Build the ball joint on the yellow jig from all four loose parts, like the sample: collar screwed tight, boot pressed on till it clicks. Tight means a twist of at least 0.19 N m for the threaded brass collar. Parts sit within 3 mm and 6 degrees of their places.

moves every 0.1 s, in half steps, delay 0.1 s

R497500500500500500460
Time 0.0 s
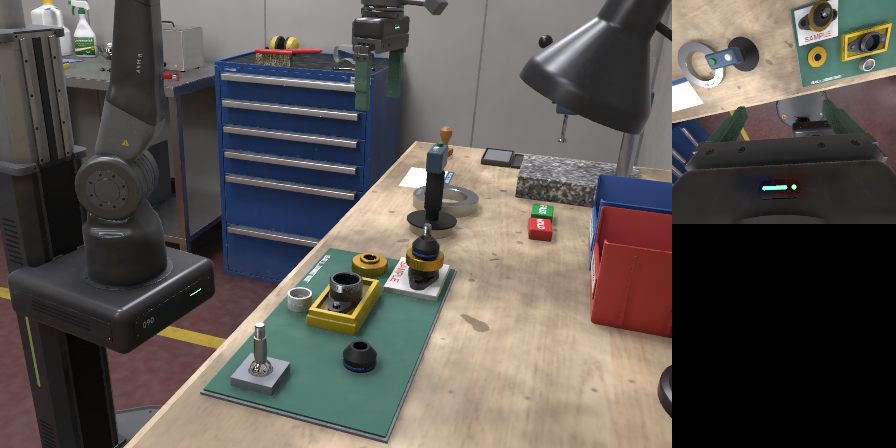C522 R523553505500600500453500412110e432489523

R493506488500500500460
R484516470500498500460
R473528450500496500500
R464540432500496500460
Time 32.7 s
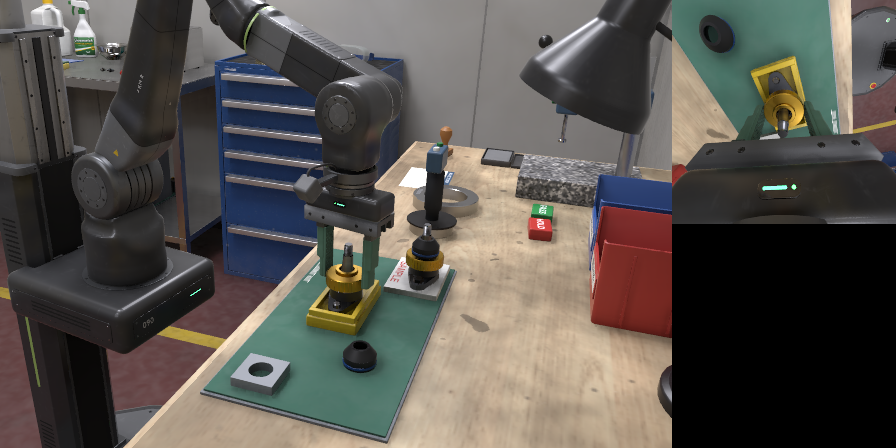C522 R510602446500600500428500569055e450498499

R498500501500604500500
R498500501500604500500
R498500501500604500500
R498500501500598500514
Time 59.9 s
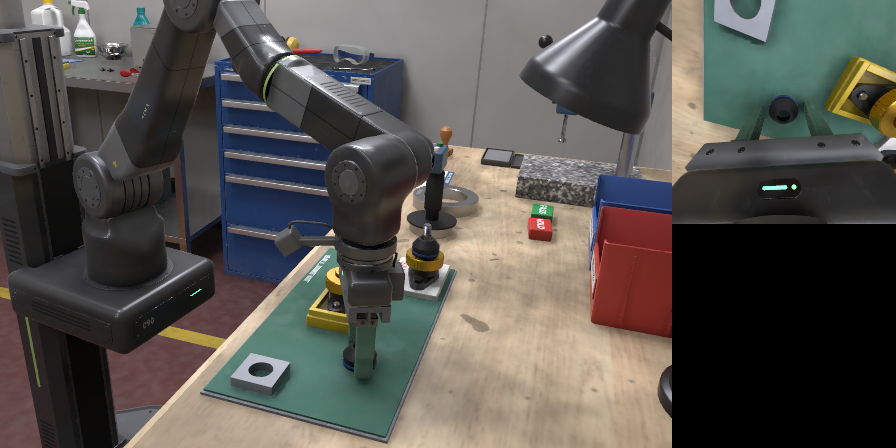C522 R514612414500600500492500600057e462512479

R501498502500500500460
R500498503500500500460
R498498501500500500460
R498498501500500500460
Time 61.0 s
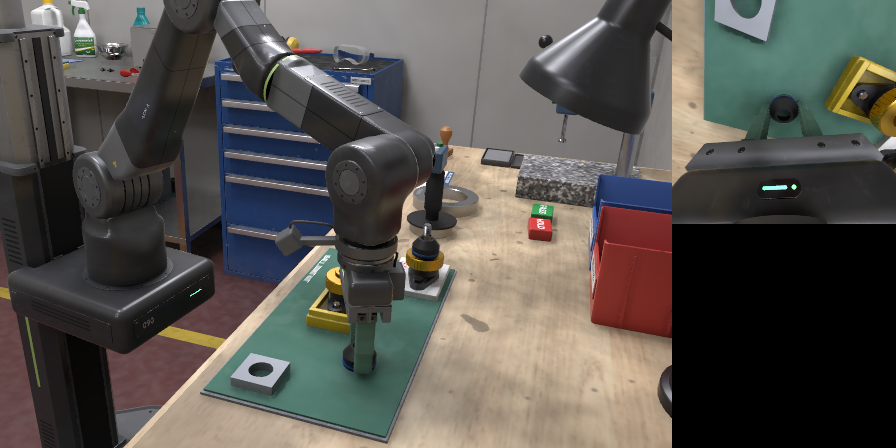C522 R514612414500600500492500600039e463512478

R497430510
R496420518
R495422539
R493436562
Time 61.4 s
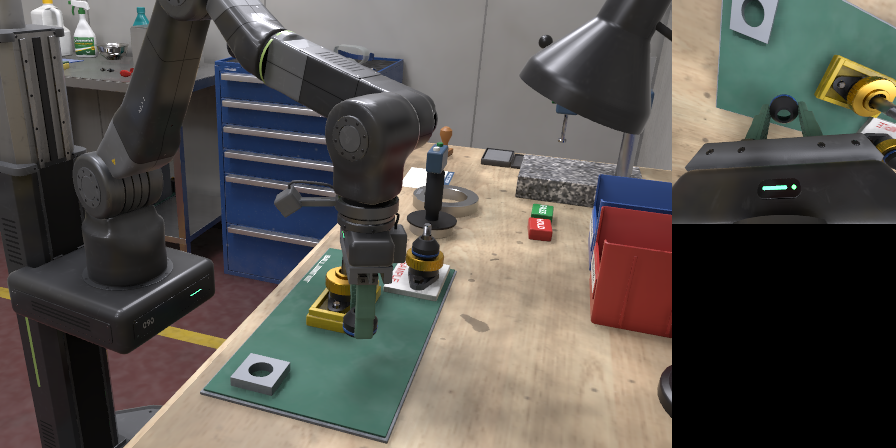C522 R514599416500600500492500600039e458508482

R491450581
R488460591
R488468588
R489476580
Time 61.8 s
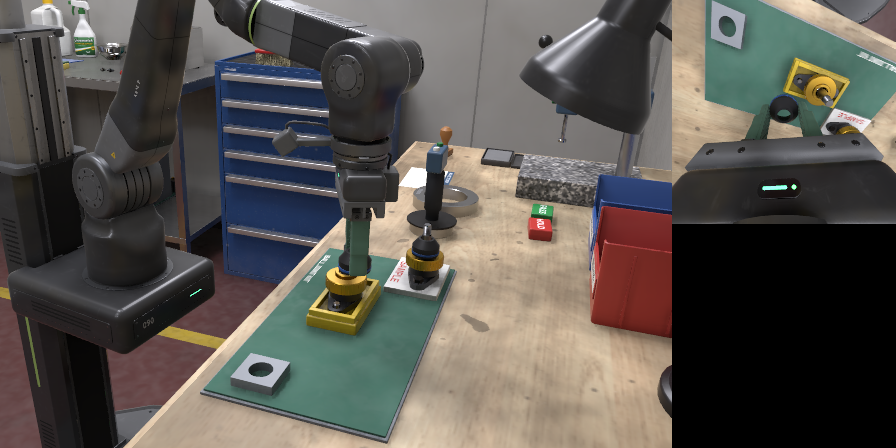C522 R512587432500600500492500600039e450499494

R492488560
R495500539
R498502520
R498500507
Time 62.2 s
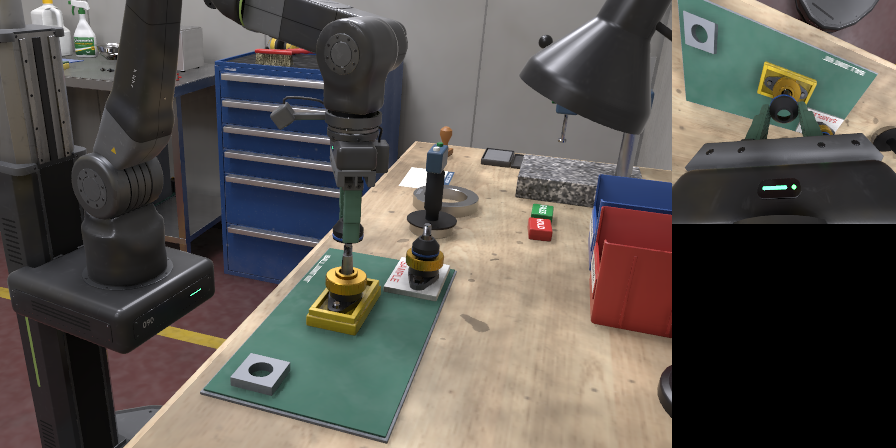C522 R511585445500600500492500600039e445495502

hold
hold
R498522501
R498544501
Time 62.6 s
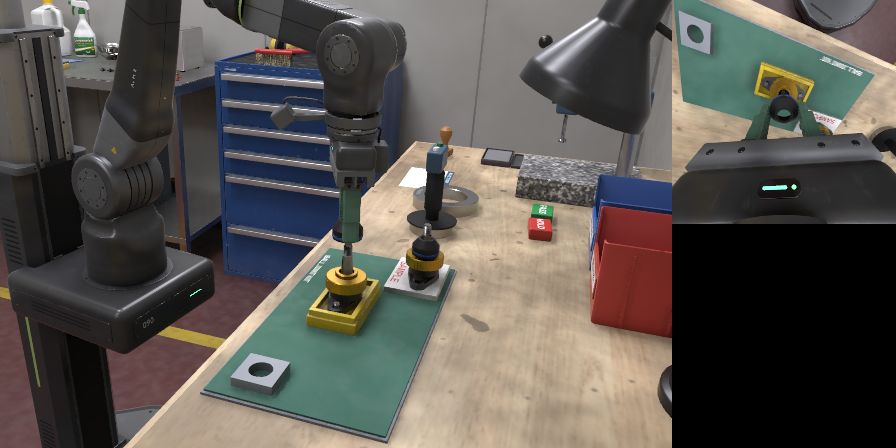C522 R511585446500600500492500600039e445495503

R498552501
R498548501
R497536502
R498524501
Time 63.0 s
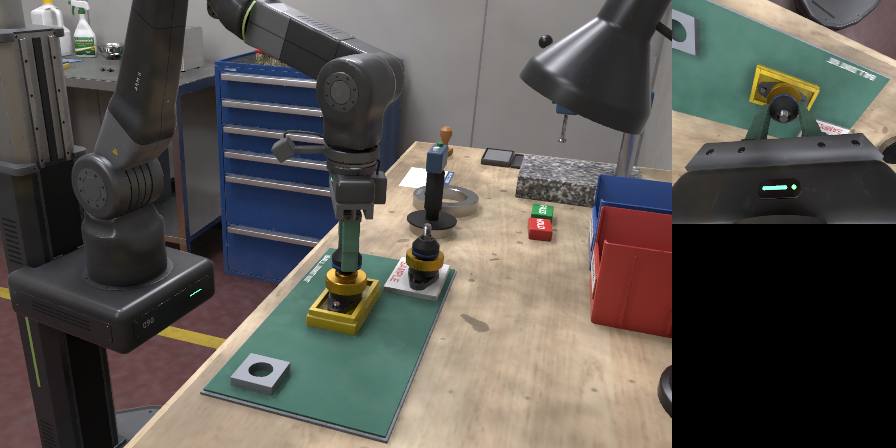C522 R511596446500600500492500600039e448496501

R498518501
R498514501
R497510502
hold
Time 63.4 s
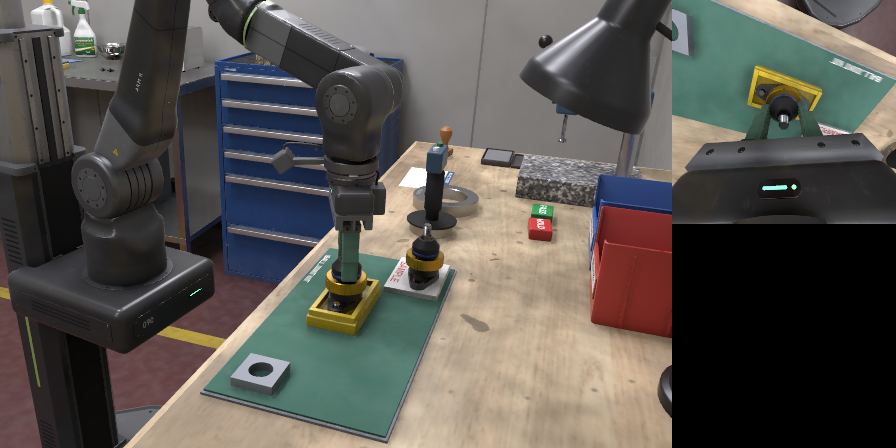C522 R511599446500600500492500600039e449497500

hold
R497502502
R497496502
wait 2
R497494502500500500518
hold
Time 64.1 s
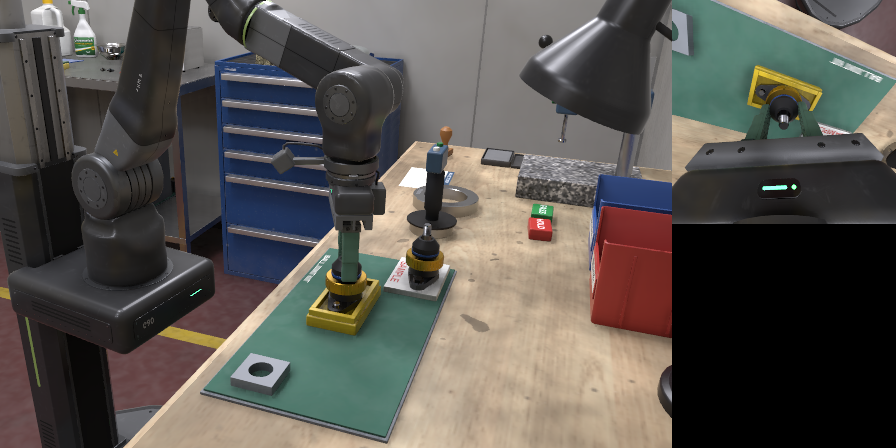C522 R511599446500600500492500600039e449497500

hold
hold
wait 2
R500498500
hold
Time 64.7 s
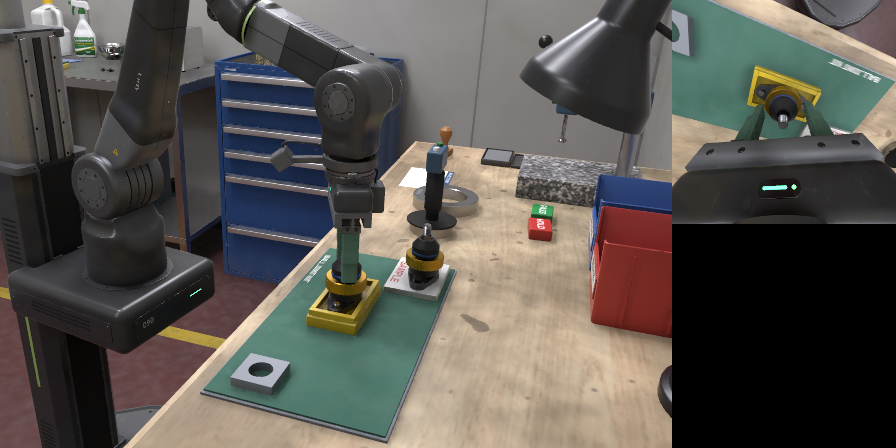C522 R510598446500600500492500600057e449497500

R498496501
R497480502
R498462501
R498444501
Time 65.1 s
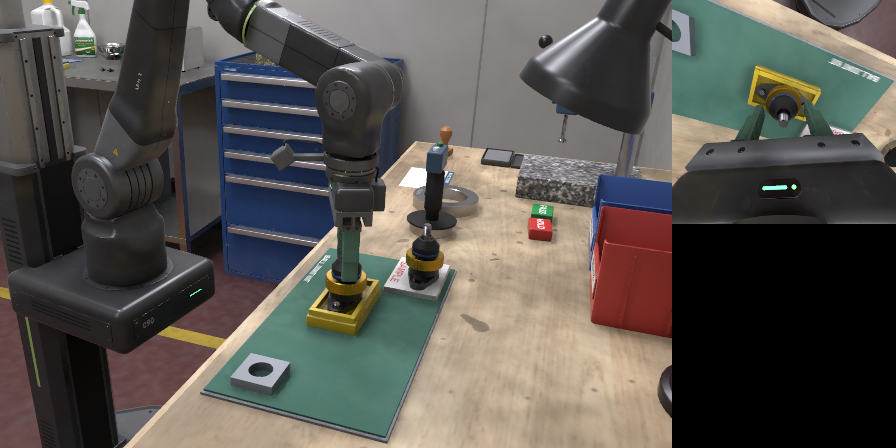C522 R510597446500600500492500600057e448496500

R498432501
R498428501
R498434501
R498448501
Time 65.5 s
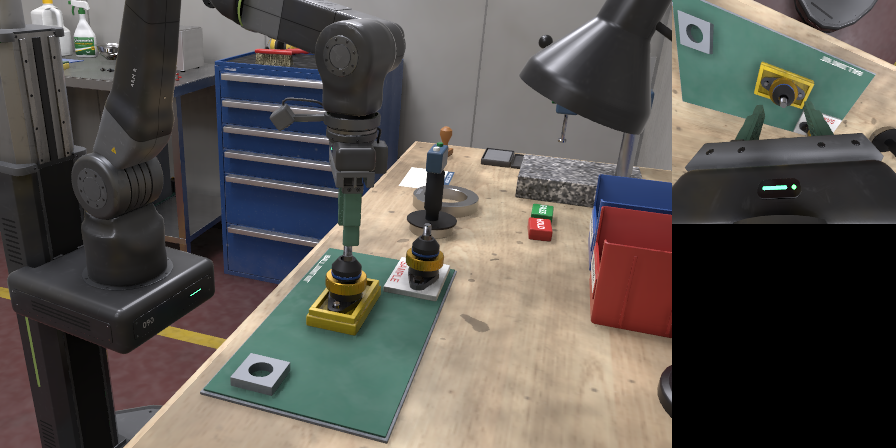C522 R510583446500600500492500600057e444494503

R497462500
R499480498
hold
hold
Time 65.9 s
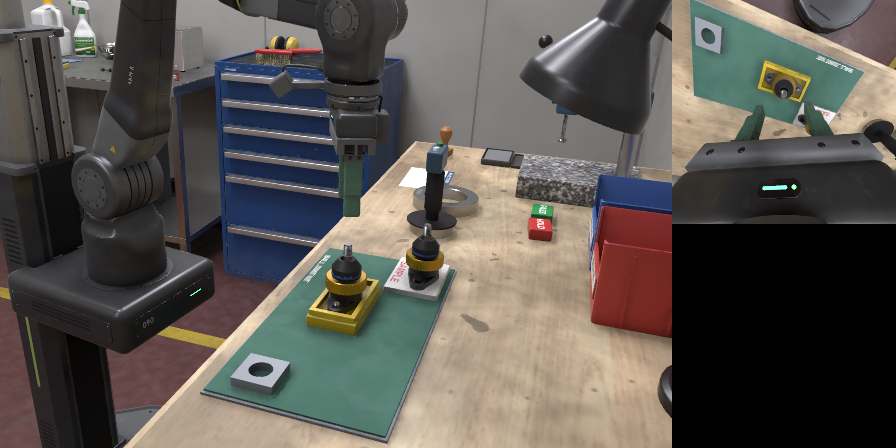C522 R510575446500600500492500600057e442493504

hold
hold
hold
hold
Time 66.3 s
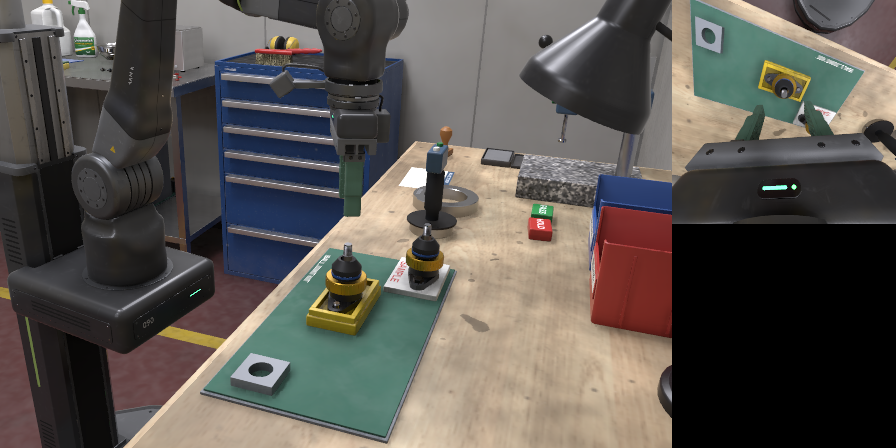C522 R510575446500600500492500600057e442493504

hold
hold
hold
hold
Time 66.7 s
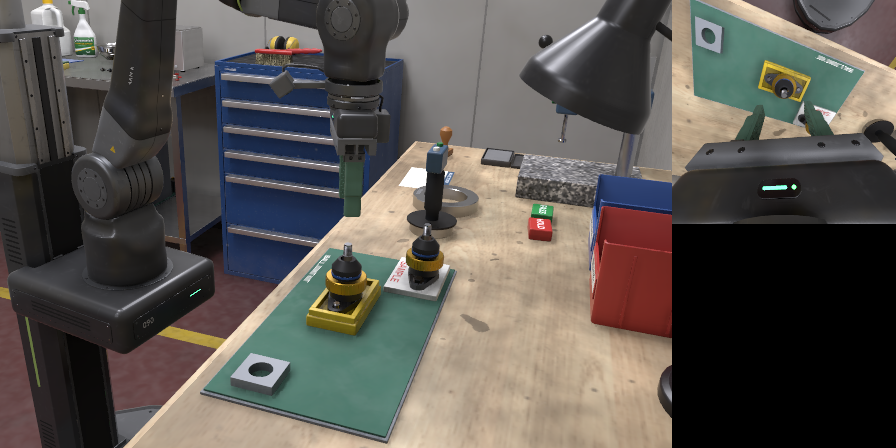C522 R510575446500600500492500600057e442493504

done
